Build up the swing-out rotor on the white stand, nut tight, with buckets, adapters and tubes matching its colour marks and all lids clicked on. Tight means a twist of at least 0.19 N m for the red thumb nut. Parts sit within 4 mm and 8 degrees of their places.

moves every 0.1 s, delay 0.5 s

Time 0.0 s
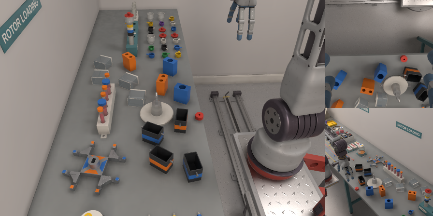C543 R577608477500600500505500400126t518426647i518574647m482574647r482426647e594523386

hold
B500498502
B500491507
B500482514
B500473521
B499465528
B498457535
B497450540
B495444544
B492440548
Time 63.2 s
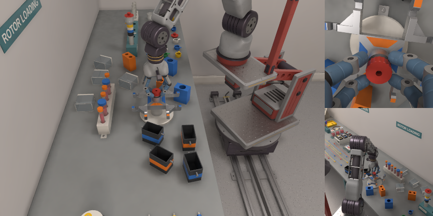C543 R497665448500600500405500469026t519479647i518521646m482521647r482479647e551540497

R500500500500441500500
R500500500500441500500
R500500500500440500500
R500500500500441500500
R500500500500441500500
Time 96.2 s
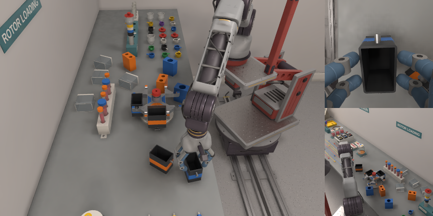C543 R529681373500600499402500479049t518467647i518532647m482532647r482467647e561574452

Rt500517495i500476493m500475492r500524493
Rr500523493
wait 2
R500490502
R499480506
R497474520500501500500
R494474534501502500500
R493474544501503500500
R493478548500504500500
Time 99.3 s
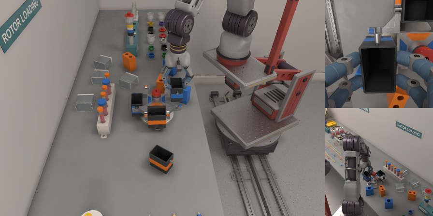C543 R517655449500600500400500496042t518471646i518529646m482529647r482471646e567532504

R500524500
R500519500
R500513500
R500509500
R500507500
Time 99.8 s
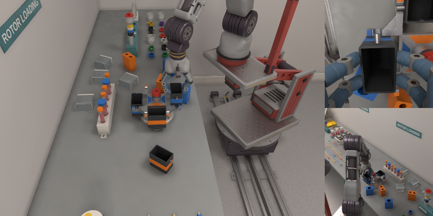C543 R517663449500600500400500497042t518471646i518529646m482529647r482471646e563534500

R500504500
R500502500
hold
hold
Rt500512497i500483495m500482495r500518495
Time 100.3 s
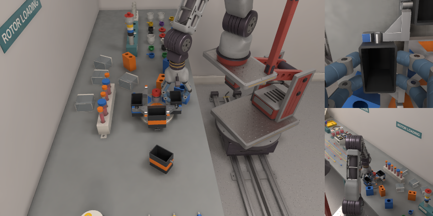C543 R517673449500600500400500497042t518471646i518529646m482529647r482471646e559538496

Rt500504499i500494499m500494499r500506499
Rt500499500i500501500m500501500r500499500
R501500500
hold
Rt500499500i500501500m500501500r500499500
Rt500497500i500502500m500502500r500497500
Rt500496500i500504500m500504500r500496500
Rt500498500i500503500r500497500
Rm500502500
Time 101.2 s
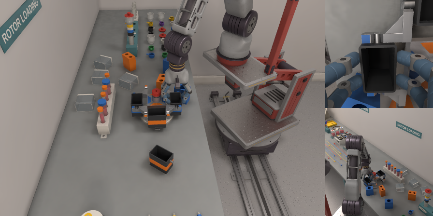C543 R517674449500600500400500497046t518469647i518531647m482531647r482469647e558538495

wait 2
R500498500t500498500i500502500m500502500r500498500
R499489500t500496500i500505500m500504500r500496500
R499478499t500496500
R498467491500497500500i500503500
R496461481500492500500
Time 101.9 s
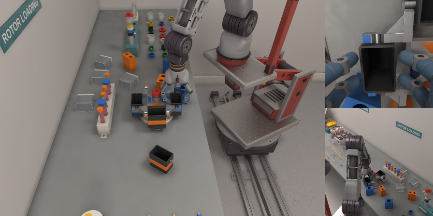C543 R517674449500600500400500497053t518465647i518534646m482535647r482465647e558538495

R492465467500487500500
R490474456500482500500
R489485448501479500500
R488491444500478500500
R487497442500477500500
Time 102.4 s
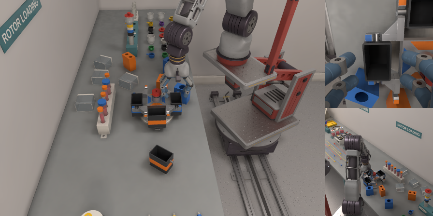C543 R517663447500600499400500494061t518461646i518539646m482538647r482462647e562535499

R487499442500477500500
R488503443499477500500
R488505445499478500500
R489509449499480500500
R490514454499482501500
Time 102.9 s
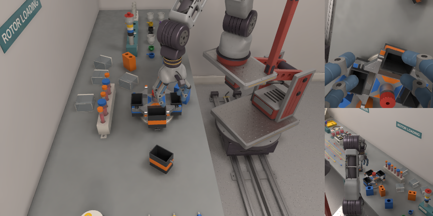C543 R511652421500600500409500459061t518461646i518539646m482538647r482462647e560540489

R491521463499485501500
R494527472500489500500
R496527484500494500500
R499523494
R499513499
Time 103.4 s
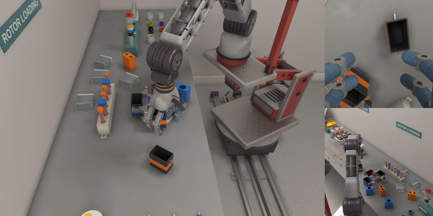C543 R505655392500600500433500426061t518461646i518539646m482539647r482462647e553559469

hold
hold
hold
R500506500
R501514500t500502500i500498500m500498500r500502500
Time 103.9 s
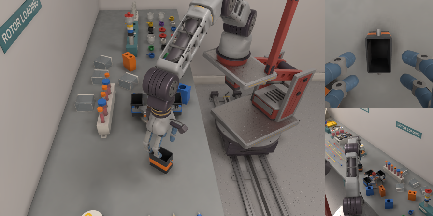C543 R503668382500600501444501417061t518461646i518539646m482539647r482462647e549574458

R501520500t500505500i500495500m500495500r500505500
R500522500
R500521500t500504499i500494499m500494499r500506499
R500516501t500501500i500499500m500499500r500501500
R500509500i500500501
Rm500501500
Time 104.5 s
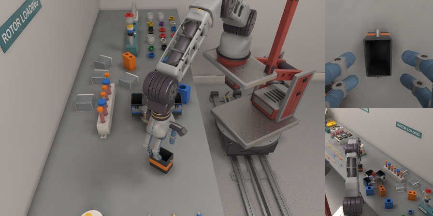C543 R502671381500600500444500417061t518461646i518539646m482538647r482462647e548575458

hold
Rt500501500i500498500m500498500r500502500
Rt500505500i500494499m500495500r500505500
hold
Rt500505500i500495500m500495500r500505500
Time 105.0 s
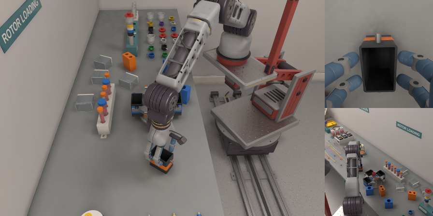C543 R502681381500600500444500417051t518466646i518534647m482533647r482467646e547579456

Rt500503499i500495499m500495499r500505499
Rt500509498i500486497m500486497r500514497
Rt500515496i500477493m500477493r500522493
Rt500517495i500476492m500476492r500524492
Rt500516495
Rr500523493
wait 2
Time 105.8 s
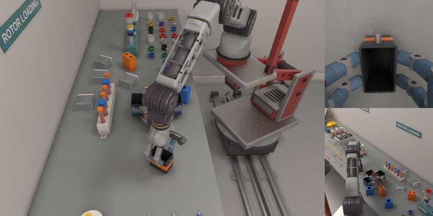C543 R502681381500600500444500417042t518471646i518529646m482529646r482471646e547579456

R500489500
R500478500
R500464500
R500457500
R500451500
R500453501
R500453507500498500500
R499455514500497500500
R498462527500495499500
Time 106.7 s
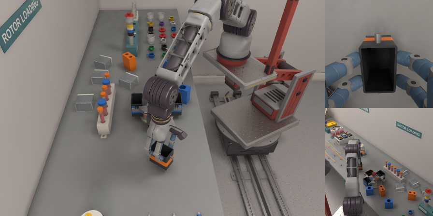C543 R502672381500600500444500417042t518471646i518529646m482529646r482471646e548576458

R497472540500492499500
R497480550500489500500
R496487554500488500500
R496494556500488500500
R496497558501488500500
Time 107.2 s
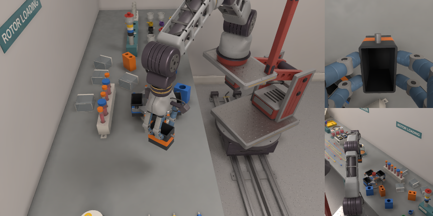C543 R502647384499600500445500416042t518471646i518529646m482529646r482471646e551565464

R496498559501488500500
R495499559500488500500
R496500558500488500500
R496501557501488500500
R496504555501489500500
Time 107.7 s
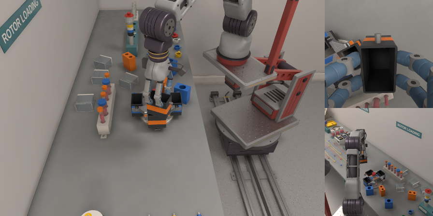C543 R500637410500600499463499407042t518471646i518529646m482529646r482471646e555546483

R496507552501490500500
R497512547501490500500
R497517541500491500500
R497524531500493500500
R498528522501496500500
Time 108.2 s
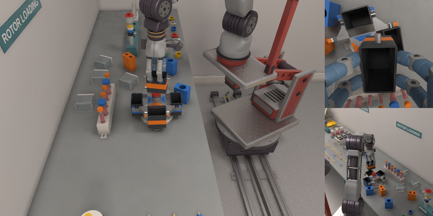C543 R498637442500600499485499401042t518471646i518529646m482529646r482471646e560534503

R499527512501498500500
R500522505
R500513500
hold
hold
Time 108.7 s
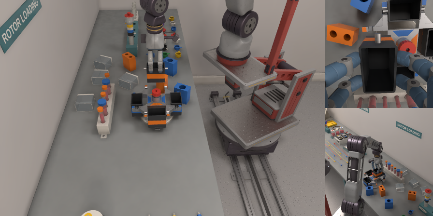C543 R496645466500600499502499400042t518471646i518529646m482529646r482471646e561531513

R500499500
R500500500
R500506500501500501500
R500513500
R501519500
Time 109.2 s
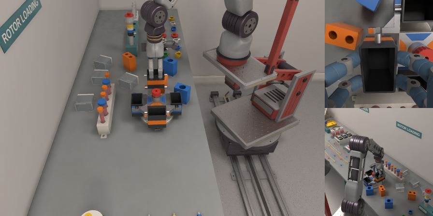C543 R496655469500600500504500400042t518471646i518529646m482529646r482471646e557533511

R500523501
R500525500
R500524500
R500518500
R500513500
R500509500
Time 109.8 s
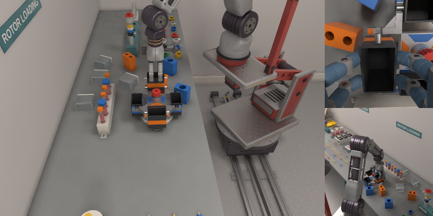C543 R496660469499600501504501400042t518471646i518529646m482529646r482471646e555534509

R500507500
hold
R500501500
hold
hold
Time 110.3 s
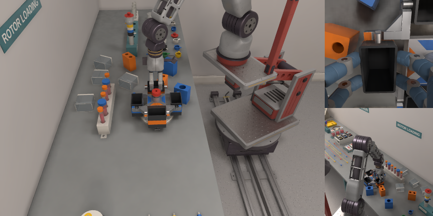C543 R496672469499600501504501400042t518471646i518529646m482529646r482471646e549538505

R500500500t500512497i500482495m500482495r500518495
R500500501t500504499i500494499m500494499r500506499
Rt500499500i500501500m500501500r500499500
hold
Rt500499500
Ri500500499m500500499r500499500
Rt500497500i500502500m500502500r500497500
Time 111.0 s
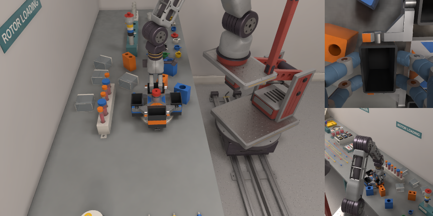C543 R496674469499600501504501400042t518471646i518529646m482529646r482471646e548539504

Rt500496500i500504500m500504500r500496500
Rt500498500i500503500m500503500r500498500
Rt500499500m500502500r500499500
Ri500501500
hold
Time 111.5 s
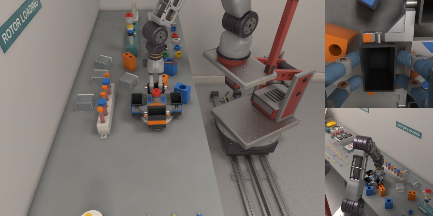C543 R496674469499600501504501400047t518468646i518531646m482531646r482468647e548539504

R500498500t500498500i500502500m500502500r500498500
R500490500t500495500i500505500m500505500r500494500
R502480500500499500500t500492500i500509500m500509500r500491500
R509469500500492500500t500491500i500509500m500509500r500491500
R517464501500483500500t500494500
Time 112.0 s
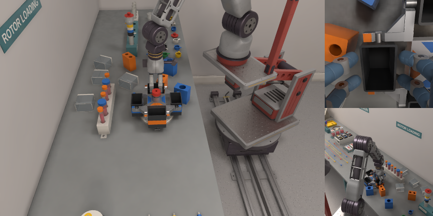C543 R496674469499600501504501400053t518465646i518535646m482535646r482466646e548539504

R529470503500471500500
R537482505500462499500
R542493505500458499500
R542501505500458499500
R538509504500461500500
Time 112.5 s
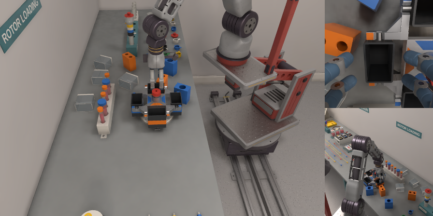C543 R497666469499600501509501400069t518457646i518542646m482542646r482458647e553536507

R532516504500467499500
R520520502500479499500
R508520501
R501512500
R500504500500500500500
